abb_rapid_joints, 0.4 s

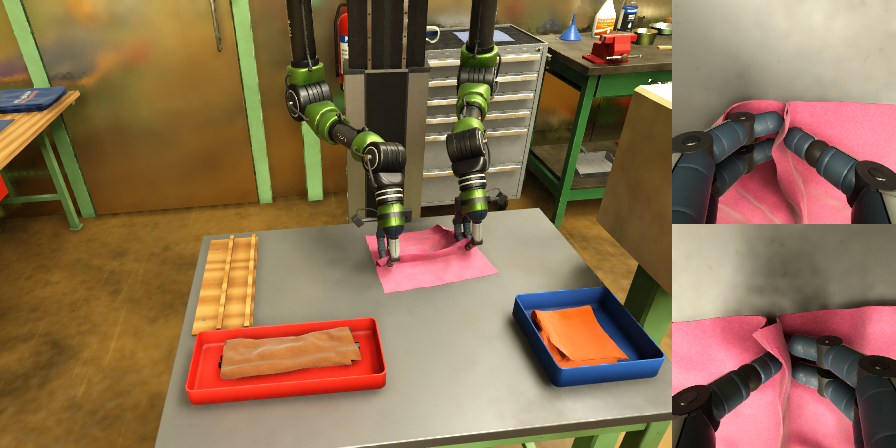R joints -33 -4 94 -17 -54 -153, 447 -17 865, -1 0 -100, -98 -19 1, 5, tips 0 -10 142, 12 12 144, -12 12 144. L joints -15 -20 108 -21 -54 -146, 390 172 864, -2 -1 -100, 98 22 -2, 1, tips 0 8 142, 12 -10 144, -12 -10 144. Torso joints 762. Base. Camera 1372 -87 1560, -84 -5 -54, -3 100 -4
T_ROB_R: MoveAbsJ [-32.6,-3.7,93.6,-17.1,-54.0,-152.5], vmax, fine, tool0;
T_ROB_R: g_MoveTo 4.8;
T_ROB_R: Set_thumb [0.0,-9.8,142.1];
T_ROB_R: Set_index [11.5,12.0,144.0];
T_ROB_R: Set_middle [-11.5,12.1,144.1];
T_ROB_L: MoveAbsJ [-14.5,-19.5,107.7,-20.6,-54.0,-145.7], vmax, fine, tool0;
T_ROB_L: g_MoveTo 1.0;
T_ROB_L: Set_thumb [0.0,8.4,141.8];
T_ROB_L: Set_index [11.5,-9.6,143.5];
T_ROB_L: Set_middle [-11.5,-9.7,143.8];
Set_torso [762.1];
Set_base [0.0,0.0,0.0];

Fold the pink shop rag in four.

T_ROB_R: MoveAbsJ [-32.4,-3.5,93.5,-16.7,-54.2,-152.8], vmax, fine, tool0;
T_ROB_R: g_MoveTo 13.3;
T_ROB_R: Set_thumb [0.0,-15.5,144.4];
T_ROB_R: Set_index [11.5,15.9,146.1];
T_ROB_R: Set_middle [-11.5,14.8,145.8];
T_ROB_L: MoveAbsJ [-14.5,-19.5,107.5,-20.5,-54.0,-145.8], vmax, fine, tool0;
T_ROB_L: g_MoveTo 10.0;
T_ROB_L: Set_thumb [0.0,13.0,144.6];
T_ROB_L: Set_index [11.5,-14.2,146.0];
T_ROB_L: Set_middle [-11.5,-13.3,146.2];
Set_base [0.2,-0.1,0.0];
